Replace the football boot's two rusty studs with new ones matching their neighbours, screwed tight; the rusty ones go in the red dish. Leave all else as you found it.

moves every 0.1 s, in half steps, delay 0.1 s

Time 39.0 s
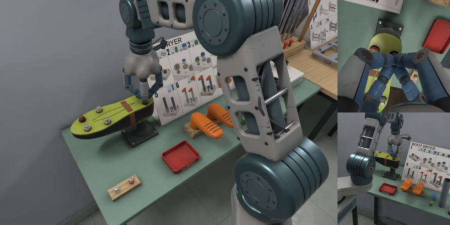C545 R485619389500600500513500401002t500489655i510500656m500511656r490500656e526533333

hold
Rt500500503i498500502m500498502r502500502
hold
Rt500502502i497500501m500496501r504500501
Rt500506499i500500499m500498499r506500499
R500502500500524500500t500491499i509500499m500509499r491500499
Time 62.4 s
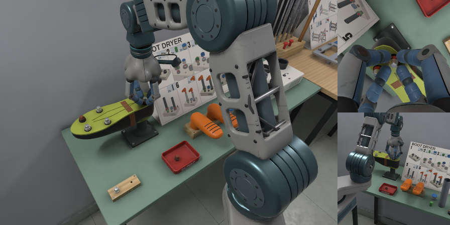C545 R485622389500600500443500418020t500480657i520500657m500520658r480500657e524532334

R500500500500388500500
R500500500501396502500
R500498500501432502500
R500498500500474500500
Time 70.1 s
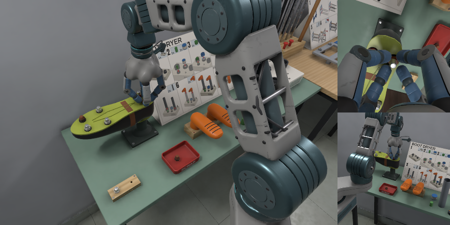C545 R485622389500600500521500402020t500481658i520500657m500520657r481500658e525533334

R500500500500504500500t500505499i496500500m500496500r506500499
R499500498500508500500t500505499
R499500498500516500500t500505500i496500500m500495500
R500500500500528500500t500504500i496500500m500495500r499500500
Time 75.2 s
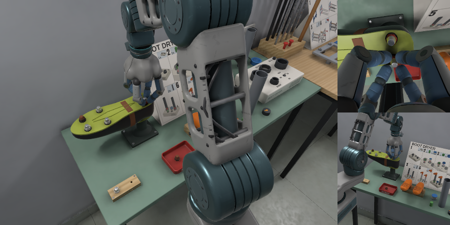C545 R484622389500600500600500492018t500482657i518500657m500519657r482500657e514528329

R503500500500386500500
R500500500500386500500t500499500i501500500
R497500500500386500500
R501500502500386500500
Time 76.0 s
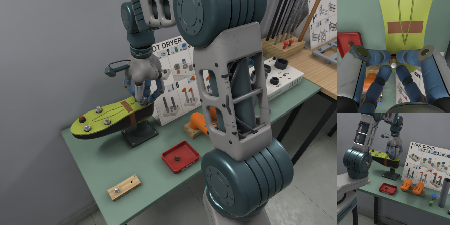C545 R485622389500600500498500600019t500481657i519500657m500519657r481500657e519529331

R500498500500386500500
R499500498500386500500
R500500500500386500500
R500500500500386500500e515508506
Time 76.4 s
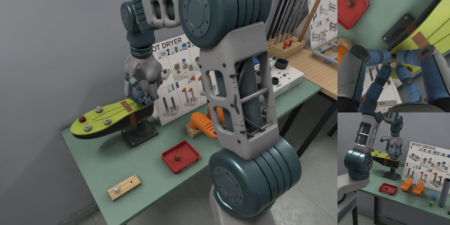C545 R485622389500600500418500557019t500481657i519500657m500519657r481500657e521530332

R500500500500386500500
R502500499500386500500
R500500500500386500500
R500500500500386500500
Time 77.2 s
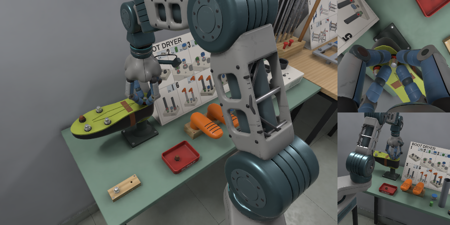C545 R485622389500600500442500418019t500481657i519500657m500519657r481500657e524532334

R500500500500386500500
R500500500501386502500
R500498500501412502500
R500498500500456500500
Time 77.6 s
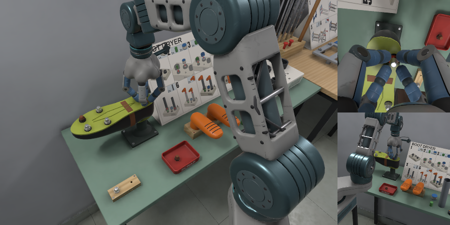C545 R485622389500600500515500401019t500481657i519500657m500519657r481500657e525533334

hold
hold
hold
R503502500500504500500t500505500i495500500m500496500r504500500
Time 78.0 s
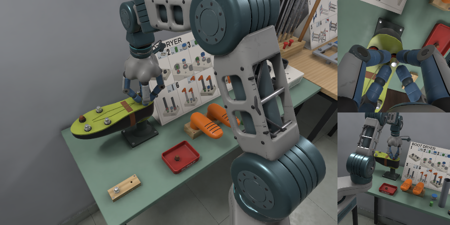C545 R485622389500600500521500402019t500481657i519500657m500519657r481500657e525533334

R503502500500508500500
R503502500500516500500t500505500m500496500r504500500
R500500500500528500500t500505500i495500500m500496500r504500500
R500500500500560500500t500500499i495500500m500496500r499500500
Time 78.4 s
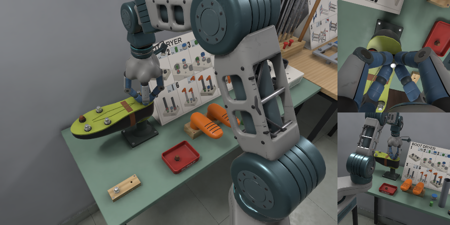C545 R485622389500600500509500400010t500485658i514500657m500515657r485500657e525533334

R500500500500592500500t500499499i499500500m500498500e502498499
R500500500500610500500t500505498i495500497m500495497r506500497
R500500500500614500500t500509496i490500494m500490494r513500494
R498500501500614500500t500511495i486500492m500485491r517500492
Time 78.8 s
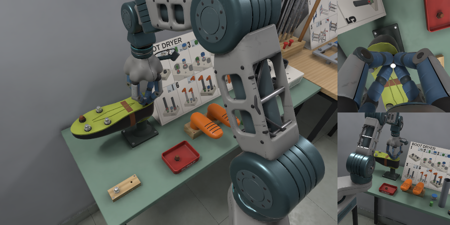C545 R485622389500600500439500421008t500487657i512500657m500514657r485500657e525532334

R498500501500614500500r515500492
R500500500500614500500
R500500500500614500500
R501500502500616500500
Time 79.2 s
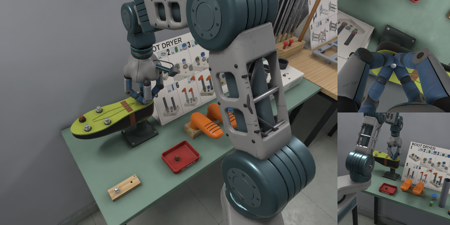C545 R485622388500600500400500502007t500487657i512500657m500513657r486500657e523531333

R501500502500616500500
R501500502499614498500e496500501
R501500502499614498500
R501500502500614500500
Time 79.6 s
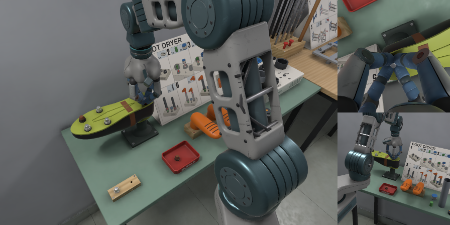C545 R485622388500600500427500568007t500487657i512500657m500513657r486500657e521530332

R501500502500614500500
R503500500500614500500
R503500500500614500500
R503500500500614500500
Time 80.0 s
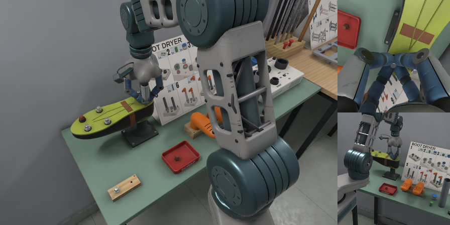C545 R484622389500600500501500600007t500487657i512500657m500513657r486500657e519529332

R503500500500614500500
R503498500500616500500
R504498499500616500500
R503500498500614500500
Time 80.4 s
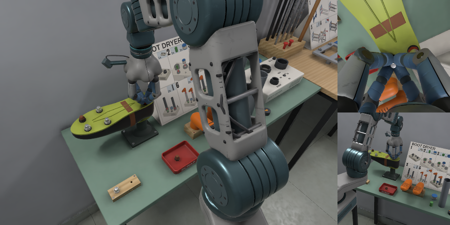C545 R485622389500600500576500566007t500487657i512500657m500513657r486500657e516528331

R503500498500614500500e494498495
R503498498500614500500
R502498499499614498500
R502500499499614498500
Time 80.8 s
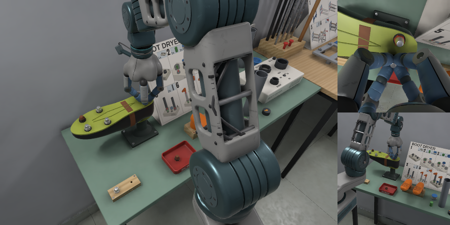C545 R485622389500600500599500488007t500487657i512500657m500513657r486500657e514528330

R500498497500606500500
R500498497500568500500
hold
hold
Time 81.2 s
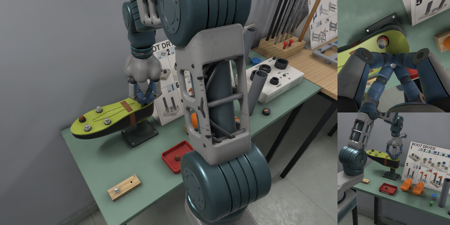C545 R485622389500600500581500441007t500487657i512500657m500513657r486500657e512528329

hold
R500498497500496500500t500504498i493500496m500493496r507500496
R500498497500486500500t500499500i499500500m500499500r499500500
R500498497500448500500t500498500i502500500m500502500r498500500
R500500497500410500500t500496500i504500500m500504500r496500500
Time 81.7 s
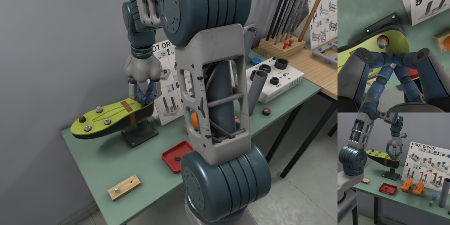C545 R485622389500600500585500447009t500486657i513500657m500514657r485500657e513528329

R500500500500390500500t500495500i507500500m500506500r494500500e516502508
R500500500500386500500t500494500i507500499r496500500
R500500500500388500500t500496500i505500500
R500500500500388500500i502500500m500502500
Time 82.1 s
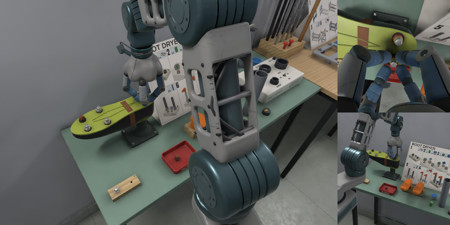C545 R485622389500600500597500523021t500480657i520500657m500519657r480500657e516528330

R500500500500388500500
R501500502500388500500
R500500500500388500500r499500500
R499500498500388500500
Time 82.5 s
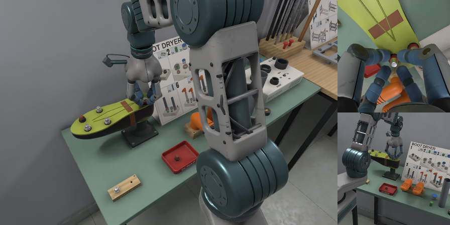C545 R485622389500600500549500587023t500479657i521500657m500521657r480500657e518529331

R500500500500388500500e516506508
R500500500500388500500
R501500502500388500500
R500500500500386500500
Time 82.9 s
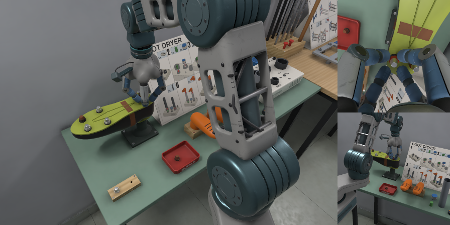C545 R485622389500600500470500595023t500479657i521500657m500521657r479500657e521529332

R500500500500386500500
R500498500500388500500
R500500500499388498500
R500500500499388498500
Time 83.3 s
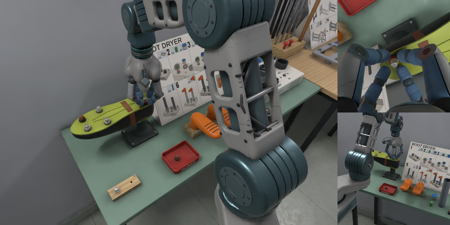C545 R485622389500600500405500533023t500479657i521500657m500521657r479500657e522530333

R500500500500388500500
R500500500500388500500
R500500500500388500500
R500500500500388500500
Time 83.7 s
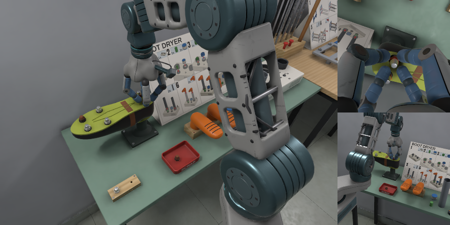C545 R485622389500600500412500453023t500479657i521500657m500521657r479500657e523531333

R500500500500388500500
R500500500500388500500
R500500500500388500500e511510502
R499500498500392500500
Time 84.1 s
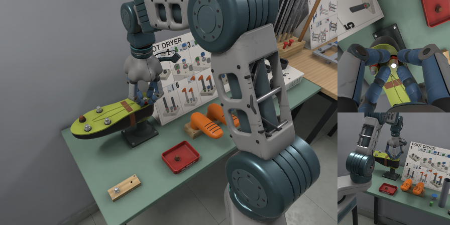C545 R485622389500600500465500406023t500479657i521500657m500521657r479500657e525533334

R500504500500418500500
R500508500500446500500
R500506500500474500500
hold
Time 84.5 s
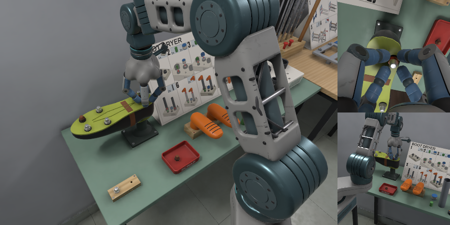C545 R485623389501600500517500402023t500479657i521500657m500521657r479500657e525534334

hold
hold
hold
Rt500504500i496500500m500496500r504500500
hold
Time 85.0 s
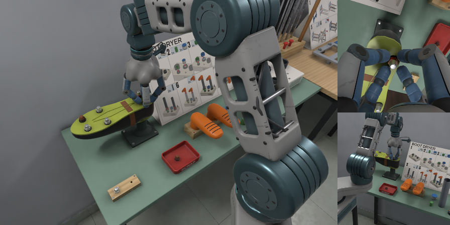C545 R485623389500600500518500402022t500479657i521500657m500520657r479500657e525534334

Rt500504500i496500500m500496500
Rt500504500i496500500m500496500r504500500
Rt500504500i496500500m500496500r504500500
Rt500499500i496500500m500496500r499500500
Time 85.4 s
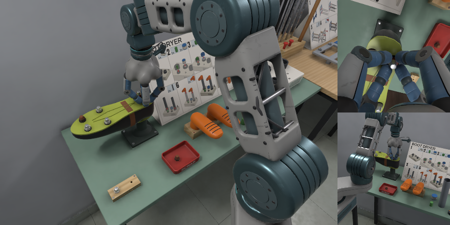C545 R485623389500600500518500402013t500484658i516500658m500516658r483500658e525534334

Rt500503499i496500498m500496498r505500498
Rt500510495i486500492m500486492r515500492
Rt500514493i482500489m500482489r520500489
hold
Rt500508496i489500494m500489494r512500494
R500506500t500503498i496500498m500495497r506500497
R500510500500506500500
R500510500500544500500
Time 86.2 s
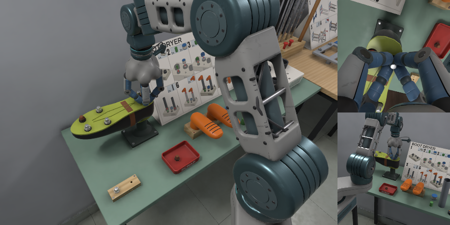C545 R485623389500600500517500401011t500485657i514500656m500515657r484500657e525534334

R500508500500588500500
R500508500500610500500t500504499
R500508500500614500500
R501508502498614501500
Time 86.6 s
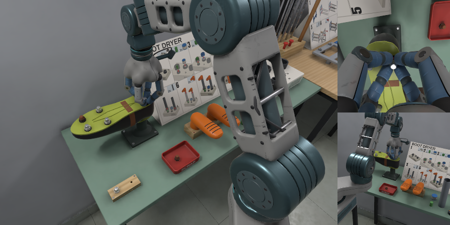C545 R485623389500600501449501414011t500485657i514500656m500515656r484500657e524532334

R501508502498614501500
R500508500499614498500
R500508500499614498500e494500502
R501508502499614498500
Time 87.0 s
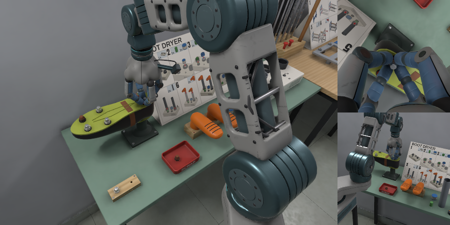C545 R485623389500600500402500479011t500485657i514500656m500515656r484500657e523531333

R501508502500612500500
R501508502500614500500
R503508500500614500500
R503508500498614501500
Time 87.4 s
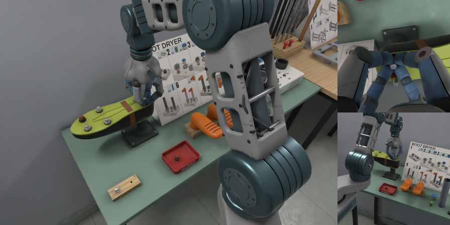C545 R485623389500600501418500557011t500485657i514500656m500515656r484500657e521530333

R503508500498614501500
R503508500500614500500
R502508499499614498500
R502508499499614498500
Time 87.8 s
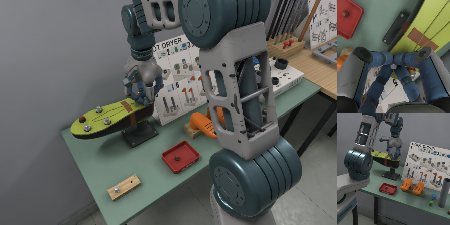C545 R485623389500600501476499597011t500485657i514500656m500515656r484500657e519529332

R503508500499614498500e494500502
R503508500500614500500
R503508500500614500500
R502508499500614500500
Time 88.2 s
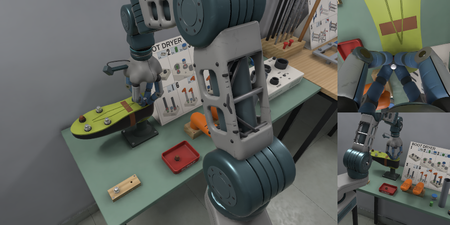C545 R485623389500600500555500584012t500484657i514500656m500515656r485500656e518529331

R502508499500616500500t500505497m499493497r505500498
R502508499500616500500
R502508499500614500500
R500508500498614501500
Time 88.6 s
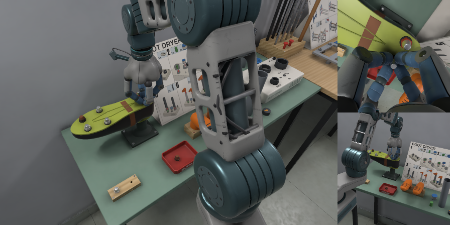C545 R485623389500600501599500517010t500485656i516500657m500514656r485500656e515528330

R500508500497610500500
R500504500499584498500
R500500500499554498500
R502500499500528500500
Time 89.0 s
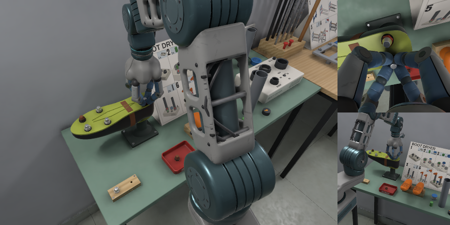C545 R485623389500600500587500452010t500485656i514500656m500514656r485500656e513528329

hold
Rt500503499i494500497m500495498
R500502500
hold
R500502500500502500500t500502499i497500499m500498499r502500499
R500500500500506500500t500500499i501500500m500500499r501500500
